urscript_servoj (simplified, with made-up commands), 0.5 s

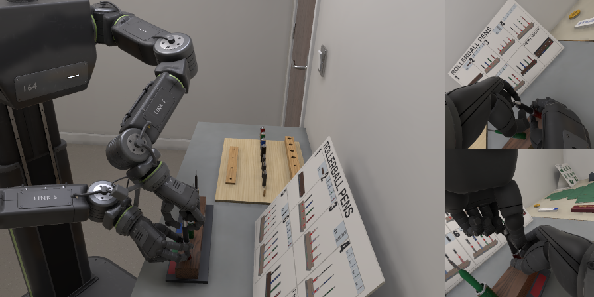R joints 40 31 -76 93 -19 -47 152, 581 -38 72, 49 69 -53, 82 -58 0, 7, tips 13 29 104, 21 47 105, 4 50 105, -9 36 47, -18 35 43. L joints 84 -2 -112 72 50 -80 110, 579 -38 117, 4 6 -100, -91 -41 -7, 7, tips 14 -25 91, 15 -54 92, 6 -37 62, -8 -34 55, -18 -33 49. Torso joints 801. Base. Camera 977 -480 616, -51 73 -46, 81 58 2
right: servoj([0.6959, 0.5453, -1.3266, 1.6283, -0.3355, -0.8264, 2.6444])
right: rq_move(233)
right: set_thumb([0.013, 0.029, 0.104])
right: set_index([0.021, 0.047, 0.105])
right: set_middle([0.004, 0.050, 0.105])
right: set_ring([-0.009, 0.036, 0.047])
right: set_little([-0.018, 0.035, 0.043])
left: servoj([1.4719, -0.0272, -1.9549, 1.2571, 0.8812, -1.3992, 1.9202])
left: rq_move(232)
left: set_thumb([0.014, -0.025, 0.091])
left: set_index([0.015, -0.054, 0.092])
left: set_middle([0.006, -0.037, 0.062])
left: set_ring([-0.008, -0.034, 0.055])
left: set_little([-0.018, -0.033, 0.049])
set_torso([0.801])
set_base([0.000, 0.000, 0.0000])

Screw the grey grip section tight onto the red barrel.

right: servoj([0.6944, 0.5497, -1.3267, 1.6358, -0.3354, -0.8287, 2.6437])
right: rq_move(255)
right: set_thumb([0.014, 0.045, 0.098])
right: set_index([0.018, 0.038, 0.101])
right: set_middle([0.004, 0.043, 0.102])
left: servoj([1.5818, -0.3221, -2.2990, 0.8945, 1.4461, -1.4297, 2.2350])
left: rq_move(231)
left: set_thumb([0.015, -0.025, 0.090])
left: set_index([0.015, -0.053, 0.091])
left: set_little([-0.017, -0.033, 0.049])
set_base([0.000, 0.000, -0.0004])
